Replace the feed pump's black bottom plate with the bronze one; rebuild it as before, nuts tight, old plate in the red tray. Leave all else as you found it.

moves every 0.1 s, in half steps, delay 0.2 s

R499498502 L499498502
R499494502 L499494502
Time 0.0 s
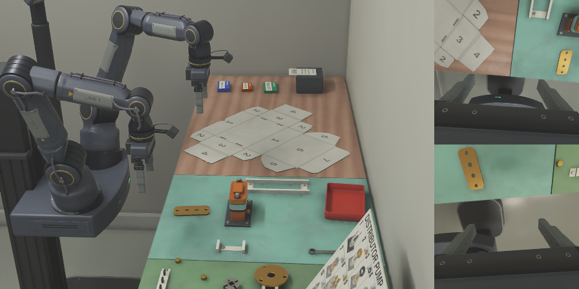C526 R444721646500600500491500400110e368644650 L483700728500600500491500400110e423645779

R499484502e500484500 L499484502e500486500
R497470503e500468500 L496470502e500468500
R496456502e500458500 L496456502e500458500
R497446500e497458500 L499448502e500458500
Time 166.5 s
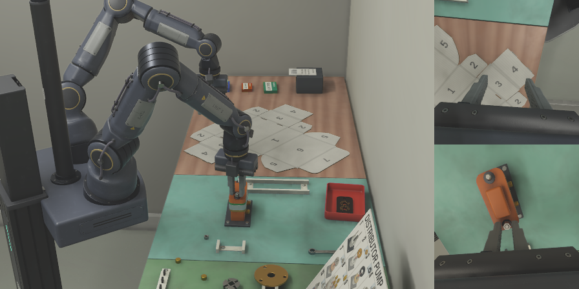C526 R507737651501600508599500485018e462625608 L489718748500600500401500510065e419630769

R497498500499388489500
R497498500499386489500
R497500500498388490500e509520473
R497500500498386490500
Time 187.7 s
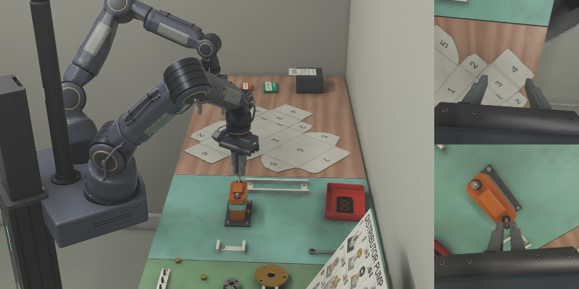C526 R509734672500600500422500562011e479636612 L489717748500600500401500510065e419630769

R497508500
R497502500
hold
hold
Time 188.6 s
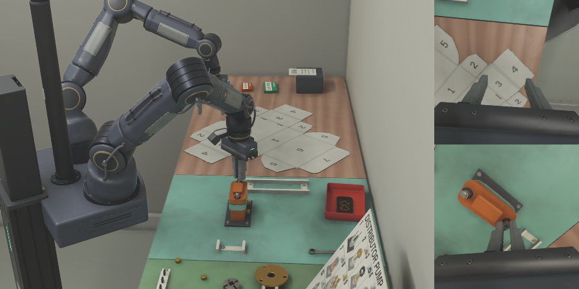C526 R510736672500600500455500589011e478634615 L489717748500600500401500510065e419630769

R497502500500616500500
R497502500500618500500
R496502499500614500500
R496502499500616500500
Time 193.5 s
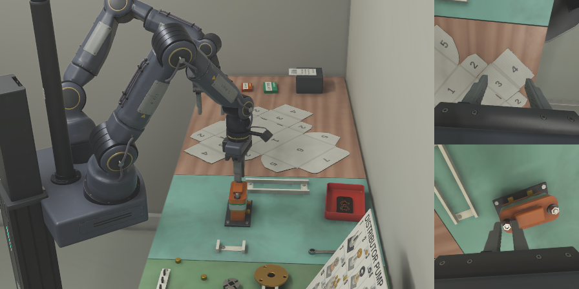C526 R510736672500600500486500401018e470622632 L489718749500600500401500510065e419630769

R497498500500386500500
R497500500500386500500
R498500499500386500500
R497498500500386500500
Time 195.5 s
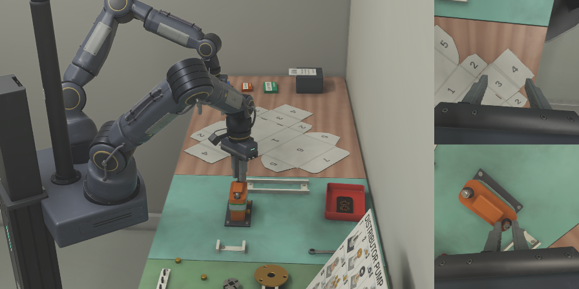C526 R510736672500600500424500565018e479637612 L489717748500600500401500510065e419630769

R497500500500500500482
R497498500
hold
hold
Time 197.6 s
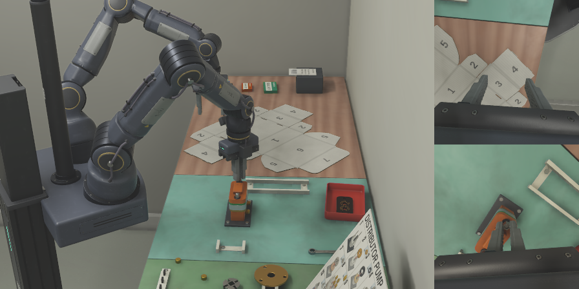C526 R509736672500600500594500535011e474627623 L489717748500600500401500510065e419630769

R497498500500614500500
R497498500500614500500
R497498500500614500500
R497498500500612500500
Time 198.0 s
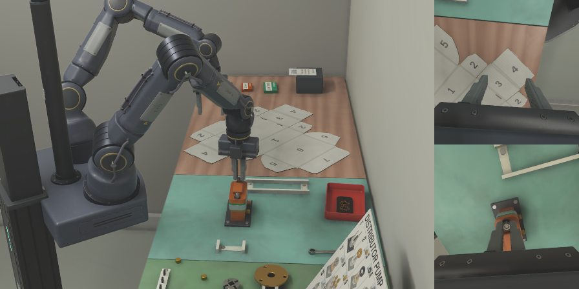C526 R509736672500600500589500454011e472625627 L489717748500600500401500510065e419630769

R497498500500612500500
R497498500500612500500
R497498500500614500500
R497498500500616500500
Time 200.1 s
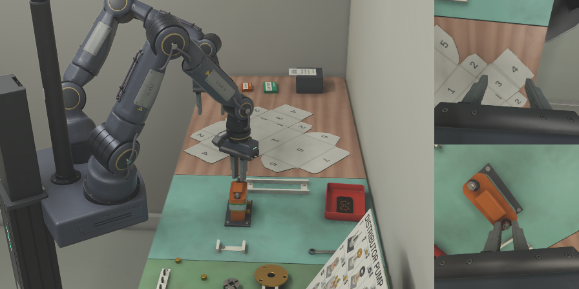C526 R509736672500600500422500562018e465618645 L489717749500600500401500510065e419630769

hold
R497498500500454500500
R497498500500408500500
R498500499499390502500e514508473
R498500499497386500500
R498500499499386502500
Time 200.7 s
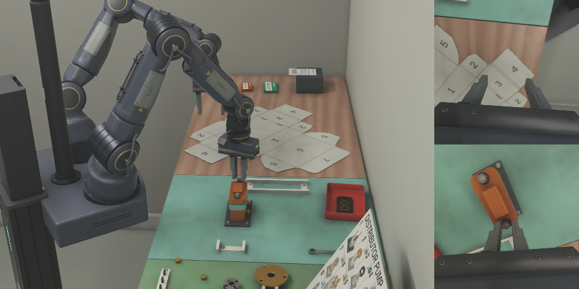C526 R509736672500600500403500524018e467619642 L489717749500600500401500510065e419630769

R497498500499386502500
R497498500499384502500
R497498500499388502500
R498500499499388504500
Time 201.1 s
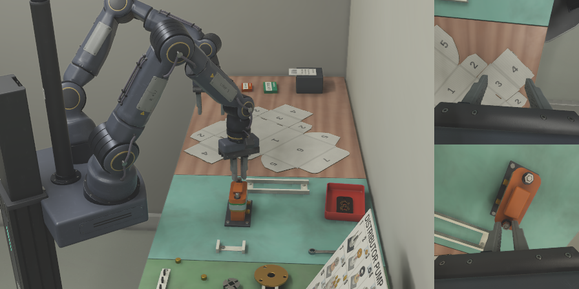C526 R509736672500600498418499443018e469621637 L489717749500600500401500510065e419630769

R498500499499386504500
R498498499500386503500
R497498500500386503500e513512477
R497498500497388503500
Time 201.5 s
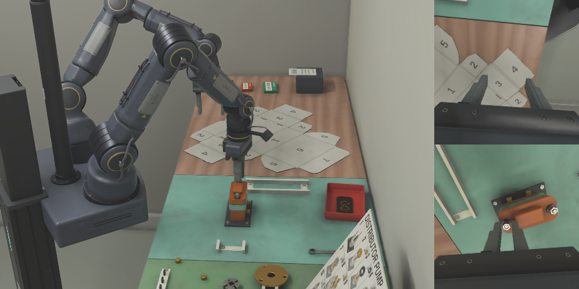C526 R510737672499600497487497401018e471622634 L489717749500600500401500510065e419630769

R497500500497388503500
R497500500499388504500
R497500500498386506500
R500498500498386506500
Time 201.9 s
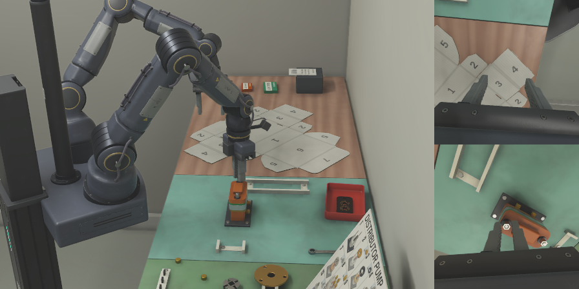C526 R509737672500600496565497424018e473625630 L489717748500600500401500510065e419630769

R500498500501384506500
R497498500501386506500
R496500499499386507500e515518478
R497500500498388506500
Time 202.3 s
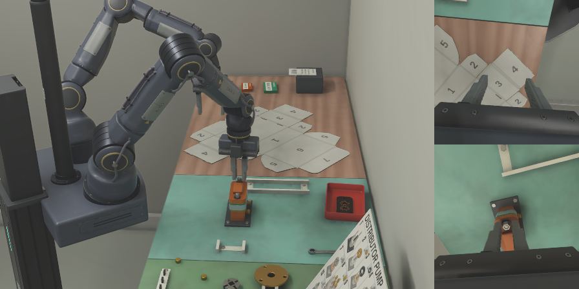C526 R510737672500600495600500498018e475627626 L489717749500600500401500510065e419630769

R500500500499386507500
R497498500499388507500
R497498500499386507500
R497498500499386507500
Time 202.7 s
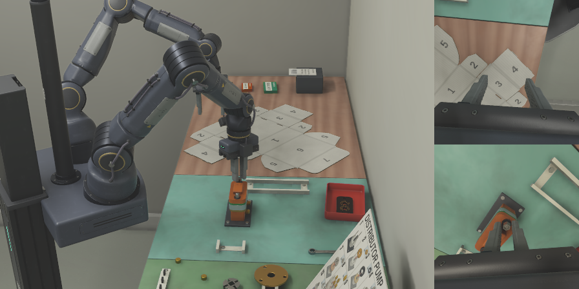C526 R510737672499600494569505572018e478630622 L489717748500600500401500510065e419630769

R497500500501388508500
R498500499501388508500e515522478
R498498499501386508500
R498498499498388509500
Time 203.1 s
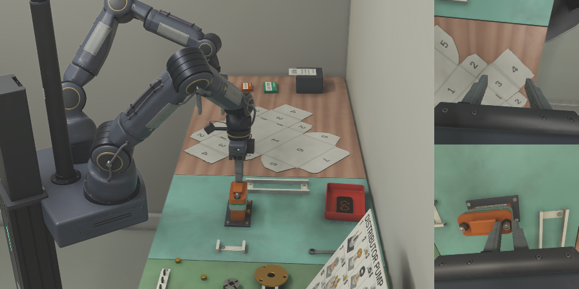C526 R509737672499600493492507599018e480634619 L489717748500600500401500510065e419630769

R497498500498394509482
R497500503501434506500
hold
R497498500500496500500
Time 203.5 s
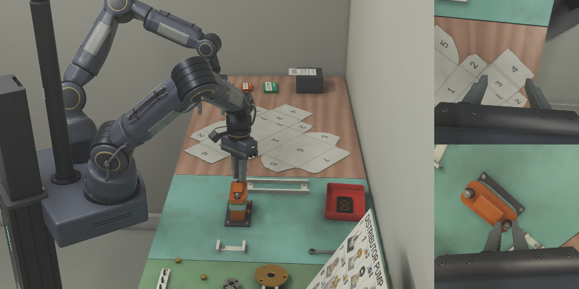C526 R509737672499600491425505565018e482637616 L489717748500600500401500510065e419630769

hold
hold
R497498500498548496500
R497498500499594492500
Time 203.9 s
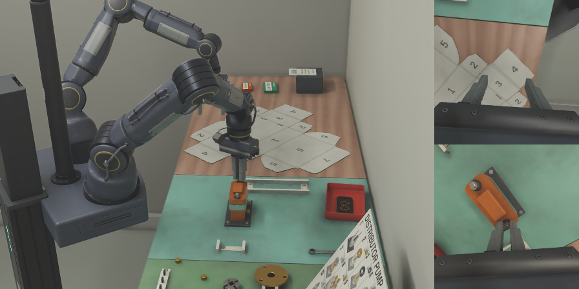C526 R510737672499600491421504562011e482637616 L489717748500600500401500510065e419630769

R497498500499612489500e492484517
R497498500497612487500
R497498500496614489500
R497498500496614489500
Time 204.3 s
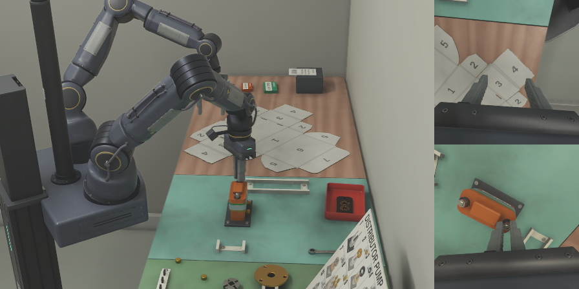C526 R510737672498600492474507596011e480634619 L489717748500600500401500510065e419630769

R497498500496616489500
R497498500496614489500
R497498500496612489500
R497498500496612489500e496492517
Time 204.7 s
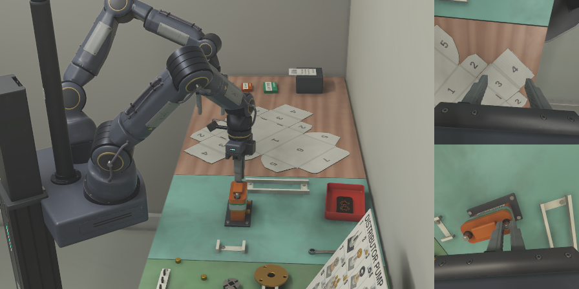C526 R510737672499600492555507583011e478630623 L489717748500600500401500510065e419630769

R497498500498614490500
R497498500499612489500
R497498500499614489500
R497498500499614489500
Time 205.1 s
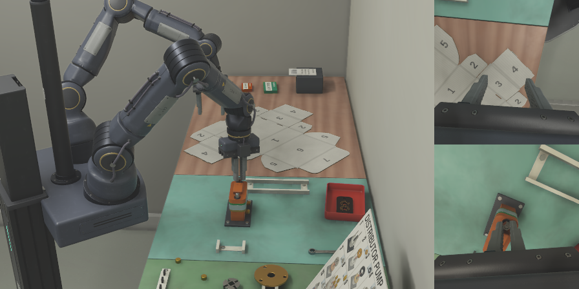C526 R509737672499600492599503516011e476628627 L489718748500600500401500510065e419630769

R497498500499614489500
R497498500497614487500
R497498500497614487500
R497498500497614487500
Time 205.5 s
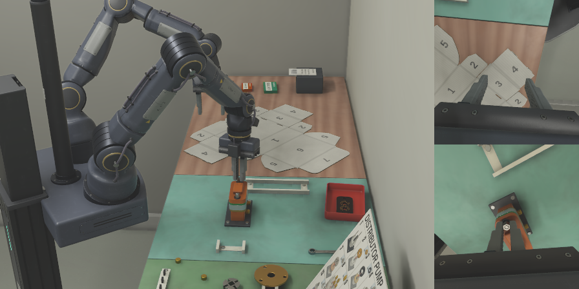C526 R509737672498600492578496437011e474625631 L489717748500600500401500510065e419630769

R497498500496612489500
R497498500496614489500
R497498500496612489500e495494519
R497498500496614489500
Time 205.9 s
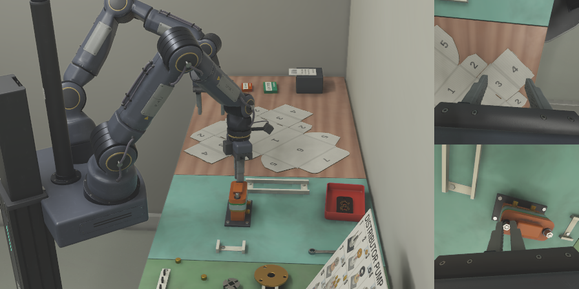C526 R509737672498600492505492400011e472623636 L489717748500600500401500510065e419630769

R498498499496614489500
R498498499496612489500
R498498499496612489500
R497498500498614490500
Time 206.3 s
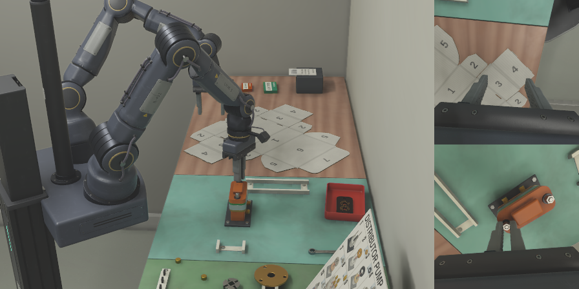C526 R509737672499600492429493430011e470622640 L489717748500600500401500510065e419630769

R497498500498614490500
R497498500499612489500
R497498500497612487500e491496524
R497498500497606487510
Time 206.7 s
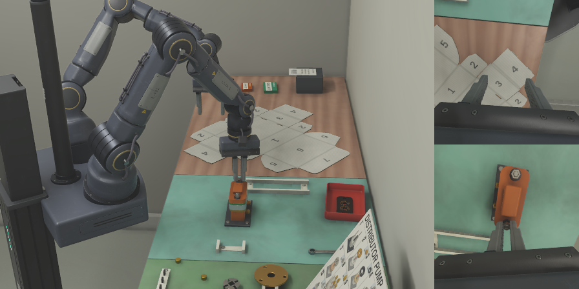C526 R509737672498600491400498506011e468620646 L489717748500600500401500510065e419630769

R497496500498566493507e489496527
R497494500498524496500
hold
hold
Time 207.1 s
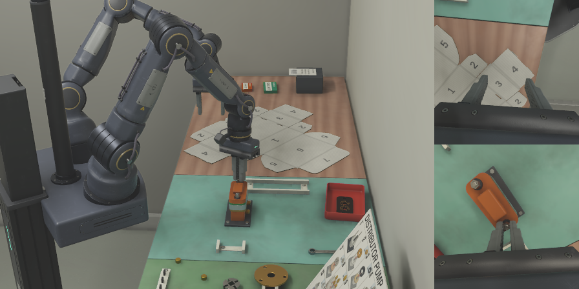C526 R510737672498600492421503562015e466619650 L489718748500600500401500510065e419630769

hold
hold
hold
R498498499502454504500
R498498499501408508500
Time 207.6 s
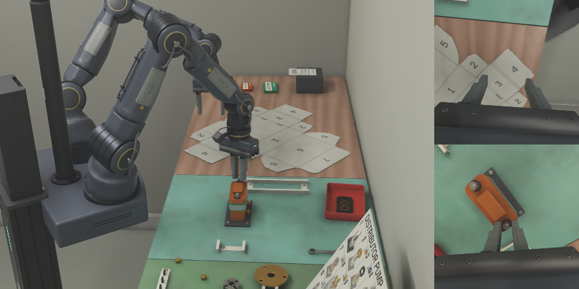C526 R509737672499600491422505562018e466619650 L489717749500600500401500510065e419630769

R498500499502386510500
R497500500502386510500
R498498499502386510500
R498498499501388508500
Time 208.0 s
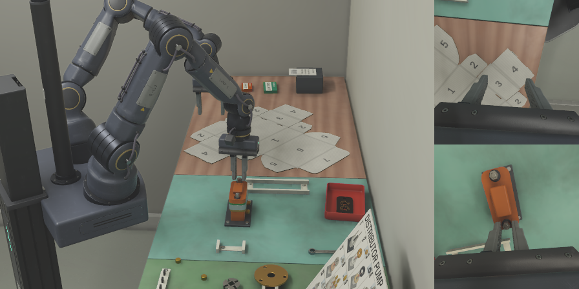C526 R509737672499600491400499502018e468620645 L489717749500600500401500510065e419630769

R498498499500386510500
R497498500500386510500
R499498502502388510500
R497500500502386510500
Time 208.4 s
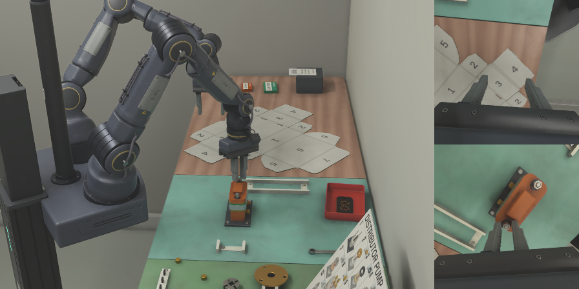C526 R509737672499600491431493428018e470621640 L489717749500600500401500510065e419630769

R498500499501386511500
R498498499500388510500
R497498500501386508500
R497500500502388510500
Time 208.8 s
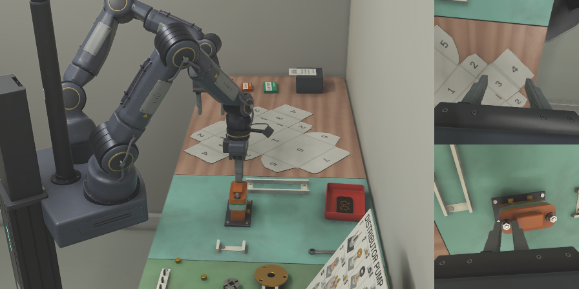C526 R510737672499600491508491401018e472623636 L489717748500600500401500510065e419630769

R497500500501386511500
R498498499500388510500e514514476
R498498499501388508500
R498498499502386510500
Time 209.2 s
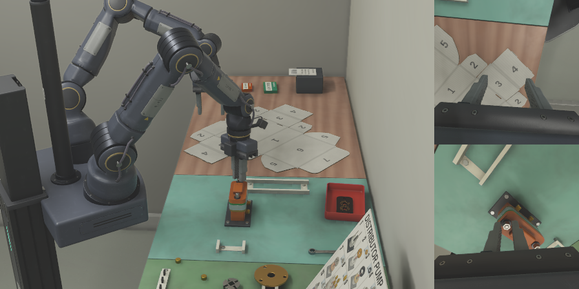C526 R509737672499600491579495439018e474625632 L489717748500600500401500510065e419630769

R497500500502388510500
R499500502501388508500
R497500500500386510500
R497498500500388510500
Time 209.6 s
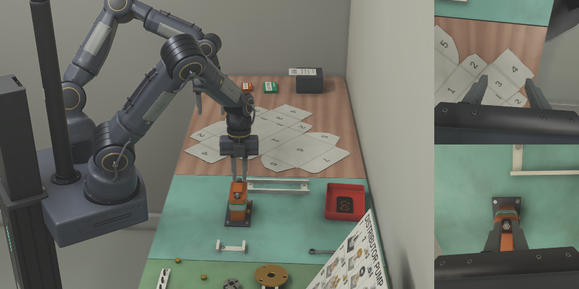C526 R510737672499600492598502518018e476628627 L489717748500600500401500510065e419630769

R497498500502388510500
R497498500502388510500
R497498500501388508500
R497500500501388508500e515520478
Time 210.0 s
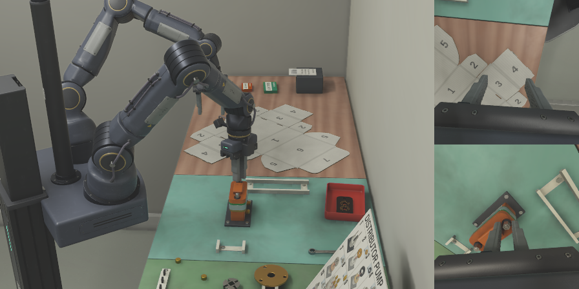C526 R509737672499600492552508585018e478630624 L489717748500600500401500510065e419630769

R497500500501388511500
R498498499501386511500
R498498499501388508500
R497498500501392508500
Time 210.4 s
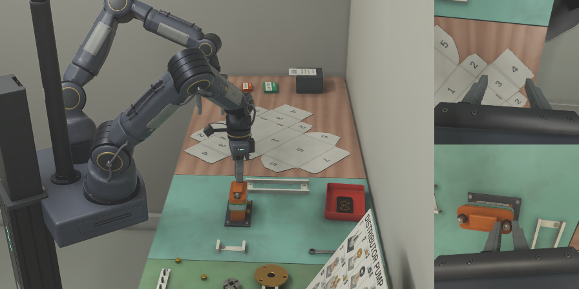C526 R509737672498600491472508596018e481634619 L489717748500600500401500510065e419630769

R497498500501432506500
hold
hold
R497500500500500500482
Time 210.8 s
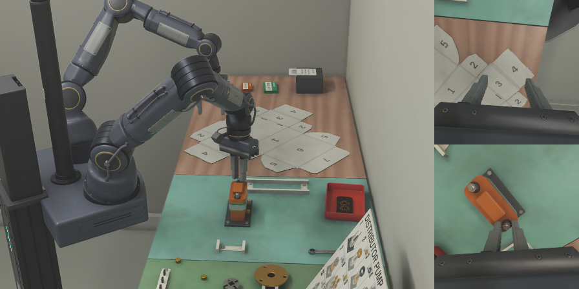C526 R509737672499600491422505562018e482636617 L489717748500600500401500510065e419630769

hold
hold
hold
hold
